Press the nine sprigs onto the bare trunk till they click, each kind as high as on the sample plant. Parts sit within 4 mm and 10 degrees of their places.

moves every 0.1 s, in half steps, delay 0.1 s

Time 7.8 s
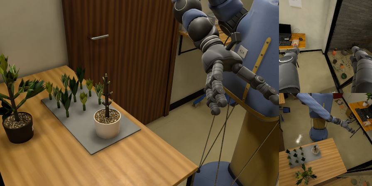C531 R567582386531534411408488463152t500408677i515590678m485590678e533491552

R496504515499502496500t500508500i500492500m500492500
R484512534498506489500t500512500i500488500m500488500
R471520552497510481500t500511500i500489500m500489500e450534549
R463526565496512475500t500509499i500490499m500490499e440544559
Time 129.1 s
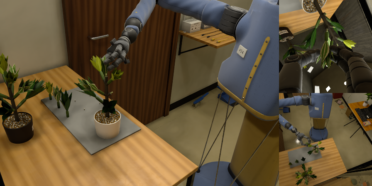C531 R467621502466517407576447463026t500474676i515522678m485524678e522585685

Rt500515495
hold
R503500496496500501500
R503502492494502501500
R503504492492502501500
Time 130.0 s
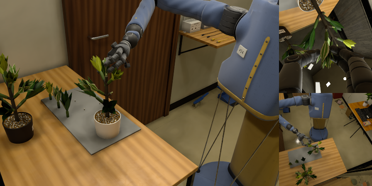C531 R468623500464510407576445465027t500474676i515522678m485524678e520589684

R503502494
R503500494
R505500495
R505502493
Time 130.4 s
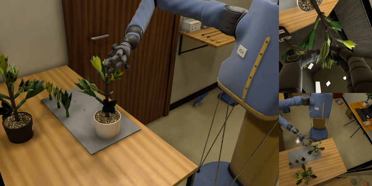C531 R468624499464510407576445465026t500474676i515522678m485524678e519589683

R503504492
R503504492
R505504493
R505502495
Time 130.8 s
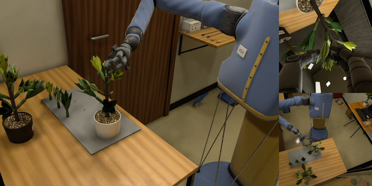C531 R468625498464510407576445465026t500474676i515522678m485524678e518590682

R503502496i500484494m500487495
R503504496t500518494i500482494m500485495
R502498498t500521492i500480493m500482494
R502496498t500522492i500480492
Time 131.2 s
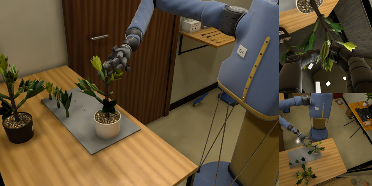C531 R468625498465510407576444465026t500474676i515521678m485524678e518590681

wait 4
R504498501t500519493i500482493m500484494
Rt500509497i500492497m500493497
R504498501t500499500i500501500m500501500
Rt500498500i500502500m500502500
R504496501t500497500i500502500m500502500
Rt500496500i500503500m500503500
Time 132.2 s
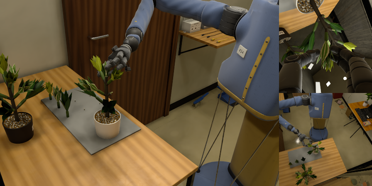C531 R468625498464510407576445465032t500472676i515524678m485527678e518590682

Rt500492500i500511500m500507500
Rt500494500i500510500m500508500
Ri500507500m500505500
R506498501i500502500m500501500
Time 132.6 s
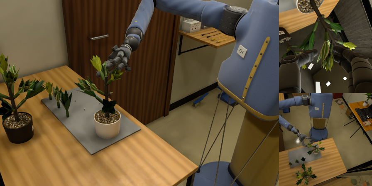C531 R468625498464510407576445465047t500465676i515534678m485535678e518590682

R519504507502500500500
R530514517506502501500t500495500i500504500m500504500
R526526524516506503500t500494500i500505500m500505500
R516538527526510502500i500505500
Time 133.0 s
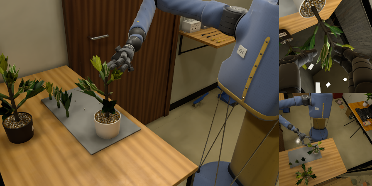C531 R473629502462515409575447460054t500461676i515537678m485537678e522590685

R498548524532512503500
R483554520534512505500e493476491
R465554515534512503500
R453552513534514503500
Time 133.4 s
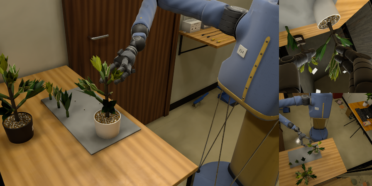C531 R468642507454534418572461443058t500459676i515539678m485539678e520586683

R444552511534514501500
R436550508533516499500
R432546505533518499500e453462438
R431546503533518499500e448458423
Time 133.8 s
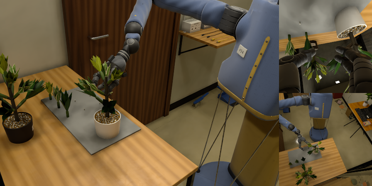C531 R452655510444554437564480426058t500459676i515539678m485539678e511580672

R431540501533518497500e447458415
R437538500531518497500e451464415
R446528497527516498500e456468418
R455522493521512497500e463474425
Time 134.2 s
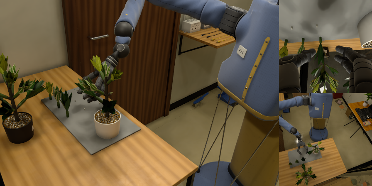C531 R439664511439565454556493417058t500459676i515540678m485539678e501572655

R467512491516508499500
R479506491512506500500
R491500492
hold
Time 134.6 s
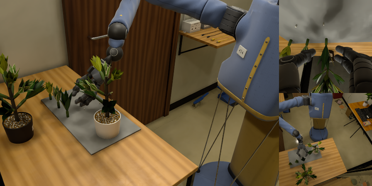C531 R433666509438569462552500415058t500459676i515540678m485539678e497569645

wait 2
R502498498
hold
R502498500
R502500500
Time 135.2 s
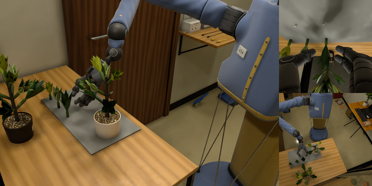C531 R433666509438569462552500415058t500459676i515540678m485539678e497569645

hold
hold
hold
R493498493
R482500487
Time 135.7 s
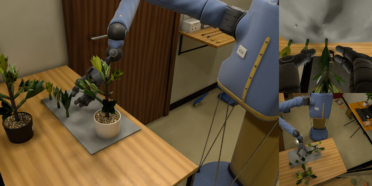C531 R431667509438569462552500415058t500459676i515540678m485539678e496569644

R477500482
R477500480t500503500i500496500m500496500
R475500482500500500500t500509500i500495500m500495500e491502480
R476502484t500504500i500495500m500495500e491498478
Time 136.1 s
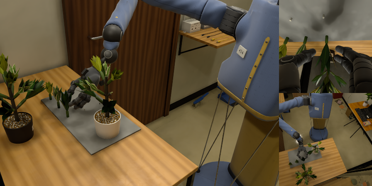C531 R426668505438569462552500415052t500462676i515537678m485537678e494569640

R482500485t500504500i500495500m500495500e491504480
R488500488t500503500i500495500m500495500
R493498495t500506499i500496499m500496499
Rt500502500i500498500m500498500
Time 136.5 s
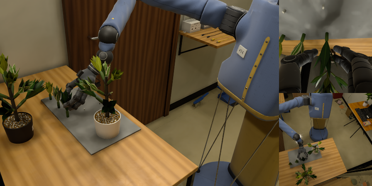C531 R422668503438569462552500415040t500469676i515531678m485531678e493569637

Rt500505499i500495499m500495499
Rt500511497i500490498m500490498
Rt500503501i500496501m500496501
Rt500496502i500497501m500502501
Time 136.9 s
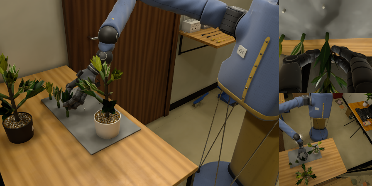C531 R423668503438569462552500415031t500473675i515526677m485527678e493569637

Rt500505499i500497499m500495499
Rt500515495i500490496m500488496
Rt500525491i500482494m500480494
hold
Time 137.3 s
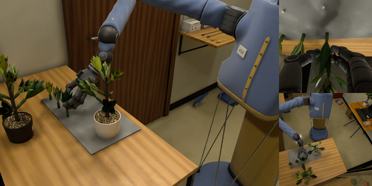C531 R422668503438569462552500415027t500475675i515523677m485526677e493569637

Rm500481494
Ri500483494
hold
hold
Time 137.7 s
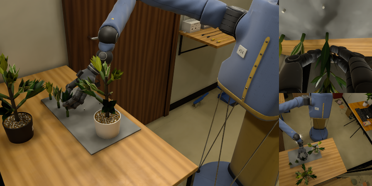C531 R422668503438569462552500415023t500477675i515522677m485523677e493569637

hold
hold
R504494499
hold
hold
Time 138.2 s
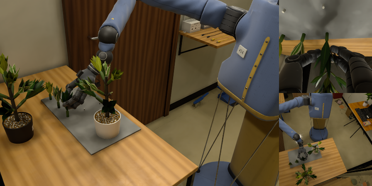C531 R423668503438569462552500415025t500476675i515523677m485525678e493569637

hold
R502490500
R502480500
R502472500
R504466499
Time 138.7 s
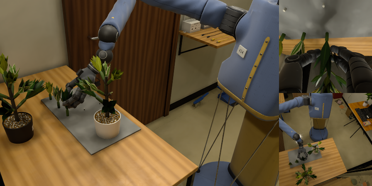C531 R423665503438569462552500415027t500475676i515523677m485526678e494568638

R510464500497496508500
R515462504494490515500
R531466511491482521500e529518571
R548470516488478522500
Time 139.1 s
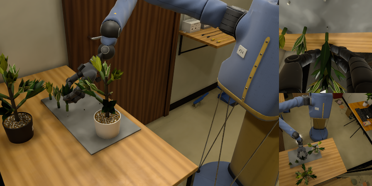C531 R425658504436563457557501418027t500475676i515523677m485526678e498568647

R564476516486478524500
R575482514486476526500
R582486507486476526500e545558584
R587486502484478526500e543560574
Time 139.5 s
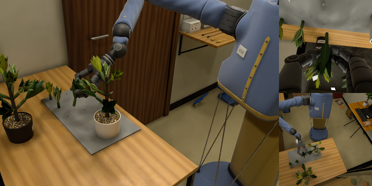C531 R439653507434547441569506428027t500475676i515523677m485526678e506578665

R590484496484480526500m500480493e537562561
R590482492483482528500e529564547
R591480486483484528500e519568531
R590476484483484528500e513566520
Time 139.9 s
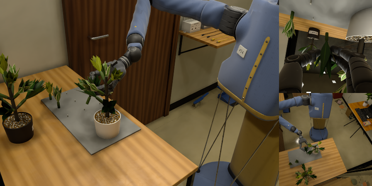C531 R461649505437525427577514438027t500475676i515523677m485526678e512591674

R588472482483484530500e503562507
R588472480483486530500e499566496
R582468479483488530500e496564489
R576468480485488530500e494556487
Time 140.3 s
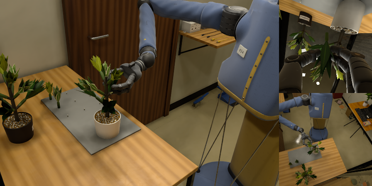C531 R477643502441507420579522443027t500475676i515523677m485526678e512603674

R564474482486490526500e491548482
R551482482489492520500e491540482
R533488483492494515500e492528485
R520494487494496511500
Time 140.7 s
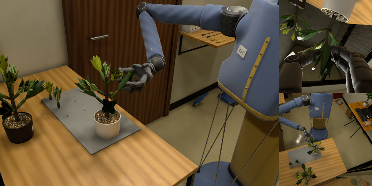C531 R490637498447490416579532447027t500475676i515523677m485526678e509611669

R509498491
R505498497497498504500
hold
hold
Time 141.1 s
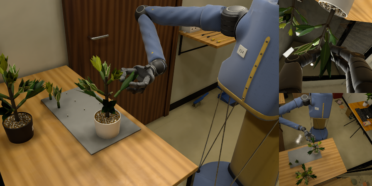C531 R491637497449486415578533447027t500475676i515523677m485526678e509612668

hold
hold
R503500496
hold
hold
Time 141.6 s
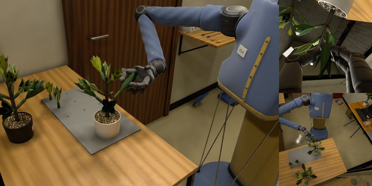C531 R491638496449486415578533447027t500475676i515523677m485526678e509613668

hold
R503498496
R501500494502502498500
R501502492
R499500492502502498500
R499500494
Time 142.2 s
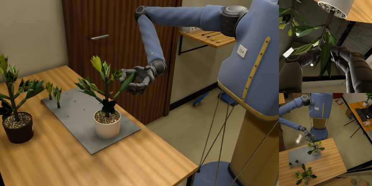C531 R490638495448488416578533447027t500475676i515523677m485526678e508613666

R499502494502500500500
R499502494
R499500496m500479492
R499500496
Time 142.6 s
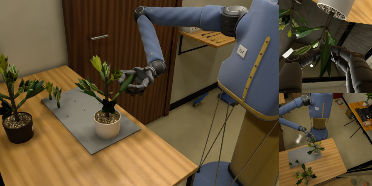C531 R489639494448489416578533447027t500475676i515523677m485526678e507613666

R499500496
R499502496
R497504493
R497504493
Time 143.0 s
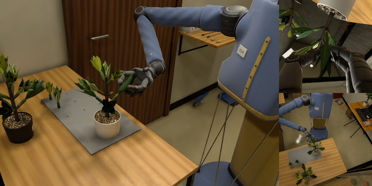C531 R489640494448489416578533447026t500475676i515522677m485525678e507613665

R504494501i500485495
hold
hold
hold
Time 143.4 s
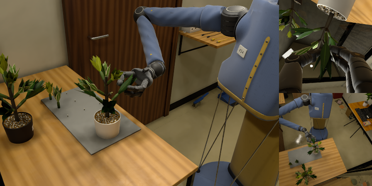C531 R489640494448489416578533447026t500475676i515522677m485525678e507613665

hold
hold
R504496501
R506494501502500498500
hold
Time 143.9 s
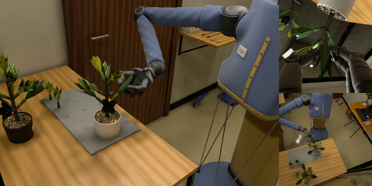C531 R489640494448489416578533447026t500475676i515522677m485525678e507613666

R504496499503500496500
R503498496
R501498496
R499500494
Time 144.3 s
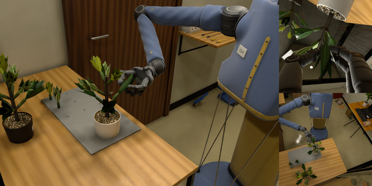C531 R489639494447491415579532448026t500475676i515522677m485525678e507612666

hold
R499500496
R497502495
R497504493
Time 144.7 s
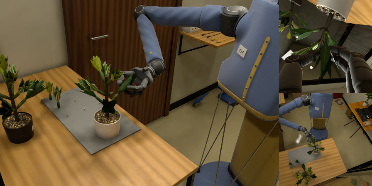C531 R488640493447491415579533448026t500475676i515522677m485525678e507612665

R497502493
R499502496
R501502496
R501504496
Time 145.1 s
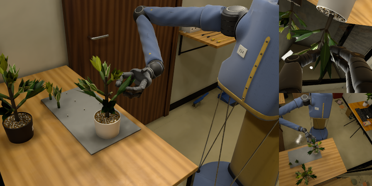C531 R487641492447491415579532448026t500475676i515522677m485525678e506612664

R502498498
hold
hold
hold
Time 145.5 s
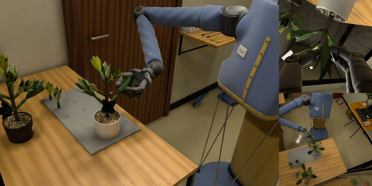C531 R487641492447491415579532448026t500475676i515522677m485525678e506613665

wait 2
Rt500516495i500489497m500484495
R504498501t500505498i500496499m500494498
Rt500499500i500501500m500501500
Rt500498500i500502500m500502500
Rt500498500i500503500m500503500
Rt500497500i500504500m500504500
Rt500492500i500509500m500507500
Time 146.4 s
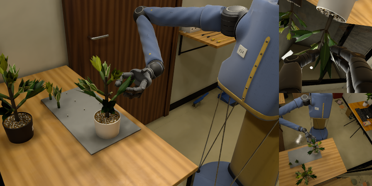C531 R487641493447491415579532448033t500471676i515525677m485529678e507613665

Rt500493500m500505500
hold
Ri500503501
R505506505
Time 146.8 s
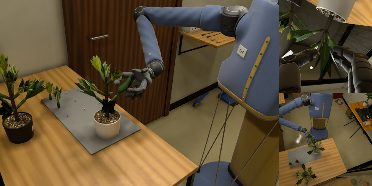C531 R487641493447491415579533448046t500465676i515533677m485534678e507613665

R512520514500500498500
R504532525503504492500t500494500i500506500m500506500
R486538534508510485500
R470538538512514478500e519474531
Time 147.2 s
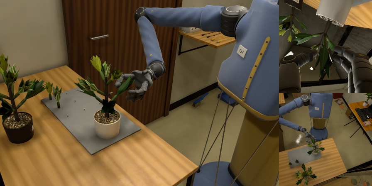C531 R486648498444497417579529446055t500460676i515538678m485538678e510614669

R455534539512516474500e519460533
R443528538512516474500e521450536
R435524538514516474500e519442533
R431518538514516474500e516436529
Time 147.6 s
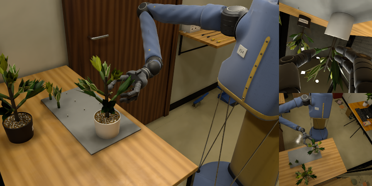C531 R476655506437513424577520439058t500459676i515540678m485539678e513604675

R426514535514518474500
R420512532514518474500
R416508531512518476500
R418506531512520476500
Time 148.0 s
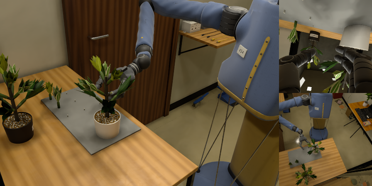C531 R458660514431532435571512431058t500459676i515540678m485539678e514593677

R421508528512522476500e482446475
R421508526512522476500e473446463
R423508524512522474500e469448455
R427506523510522473500e467456450
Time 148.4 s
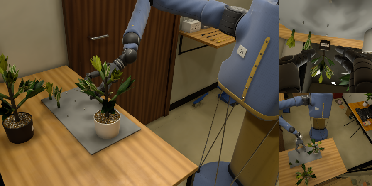C531 R439662521429548448561505421058t500459676i515540678m485539678e510582671

R432508520510522475500e466464446
R441508513510520477500e466468444
R450506506509518481500e468472444
R462504500508514485500e473482451
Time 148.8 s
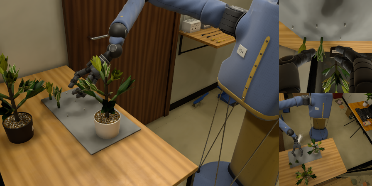C531 R423665526433564464548500412059t500459676i515540678m485539678e504575660

R473502494506508491500e480488462
R485500494503504494500
hold
hold
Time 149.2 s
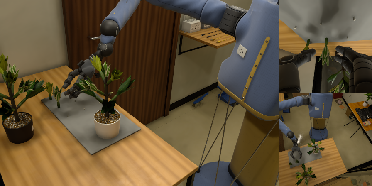C531 R418666526435568468544500410059t500459676i515540678m485539678e501572655

hold
hold
R493500491
R482502487500502500500
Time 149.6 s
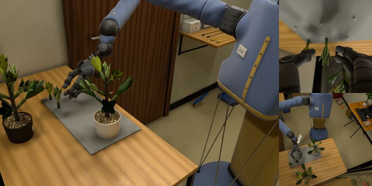C531 R418666525435568468544500410059t500459676i515540678m485539678e500573654

R476504484
R476502484t500504500i500496500m500496500
R476502484t500510500i500495500m500495500
R476502486t500504500i500495500m500495500
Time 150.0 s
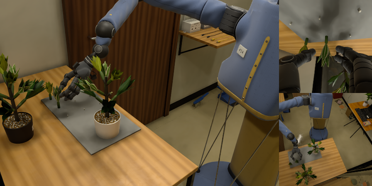C531 R412667522435569468543500410055t500461676i515538678m485538678e498573649

R482500489t500504500i500495500m500495500
R485498492t500503500i500495500m500495500e494500487
Rt500502500i500498500m500498500
Rt500510497i500493498m500493498
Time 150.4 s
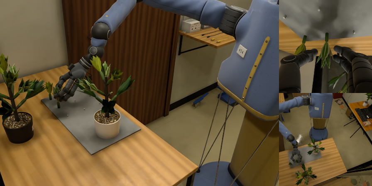C531 R408668520434569468543500410042t500467676i515532678m485532678e496573646

Rt500503499i500497499m500497499
Rt500508498i500492498m500493498
R502498498t500501502i500497501m500498501
Rt500497502m500502501
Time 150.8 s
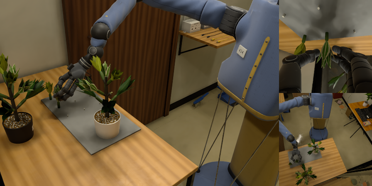C531 R408668520434569468543500410031t500473675i515527677m485527677e496573646

Rt500502500i500499500m500499500
Rt500512496i500492498m500491498
Rt500523492i500483495m500482495
Rt500521492i500483495m500482495
